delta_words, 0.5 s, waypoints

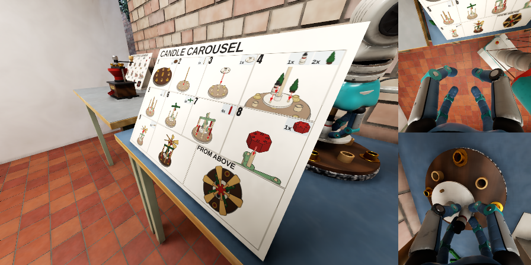R 309 138 291, 21 94 25, -97 23 -4, 24, tips 0 -18 123, 19 0 123, 0 19 123, -19 0 123. L -213 -93 191, 2 99 17, 99 0 -14, 40, tips 0 27 123, 27 0 123, 0 -27 123, -27 0 123. Base. Head 8 27. Camera 1004, 0 46 89, 100 0 0

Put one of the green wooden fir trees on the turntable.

R up 17 open 9t500494500i505500500m500504500r495500500 L right 0 close 1t500500501i500500500m500500500r500500500 B500500500
